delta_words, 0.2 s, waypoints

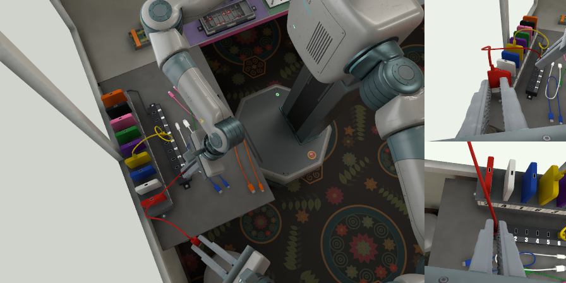R -79 988 204, -44 88 -17, -38 0 93, 7. L -29 842 -7, -66 57 49, 59 -1 81, 16. Base. Camera 1226, 0 96 29, 100 0 0

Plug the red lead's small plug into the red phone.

R left 44 up 17 near 38 cw 2 close 7 L left 15 down 10 near 47 tipleft 1 close 16 B500501500
